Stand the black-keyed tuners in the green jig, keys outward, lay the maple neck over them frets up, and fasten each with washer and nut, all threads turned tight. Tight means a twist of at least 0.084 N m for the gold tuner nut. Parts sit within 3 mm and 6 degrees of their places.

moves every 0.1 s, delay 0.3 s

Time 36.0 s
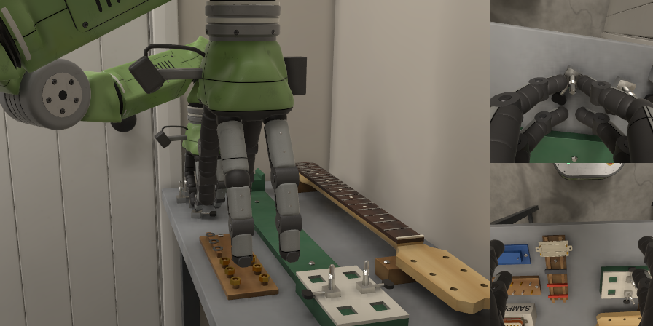C514 R499542370500600500476500597126t518426647i518574647m482574647r482426647e435503333 L481583508500600500464500593007t519512646i518489647m482490647r482512646e430526451

Lr500496500
Lt500498499i500503499m500502499r500499499
Lt500494498i500508497m500508496r500494497
Lt500491497i500513495m500512494r500489495
Lt500490496i500514494m500514493r500487494
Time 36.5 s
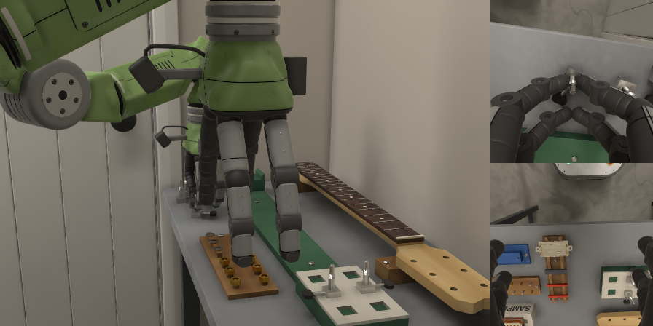C514 R499542370500600500476500597126t518426647i518574647m482574647r482426647e435503333 L481583508500600500464500593007t519512647i518489647m482494647r482508647e430526451

Lm500513494
hold
hold
L499487499
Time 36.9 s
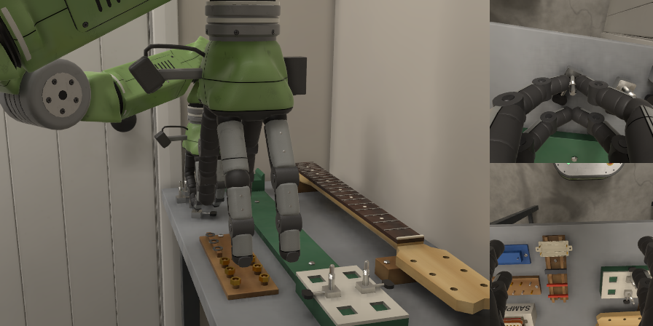C514 R499542370500600500476500597126t518426647i518574647m482574647r482426647e435503333 L481583508500600500464500593003t519510646i518491646m482496646r482507646e430526451

L500475498
L506463490500499499500
L514458479499497499500
L524470465498495498500
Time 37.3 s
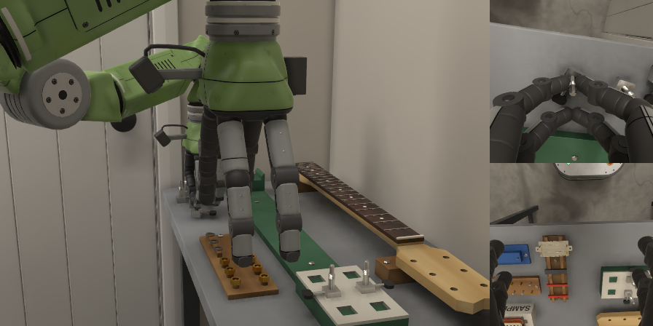C514 R499542370500600500476500597126t518426647i518574647m482574647r482426647e435503333 L481581508500600500464500593003t519510646i518492646m482496646r482507646e430525451

L533486453498494497500
L535496449498493496500
L536498449497493496500
L536499448497493496500
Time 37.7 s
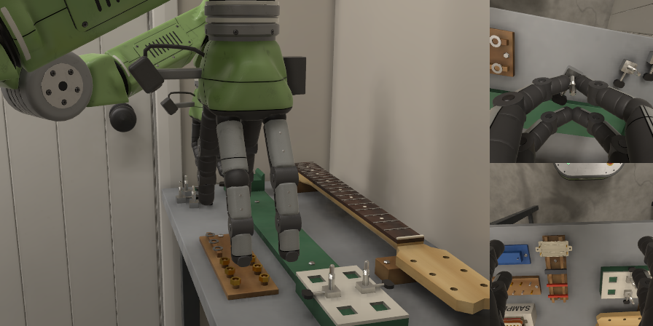C514 R499542370500600500476500597126t518426647i518574647m482574647r482426647e435503333 L487567500502600499460501592003t519510646i518492646m482496646r482507646e431522449

L536499449497493496500
L535499448497493496500
L535499448497493495500
L536499448497493495500
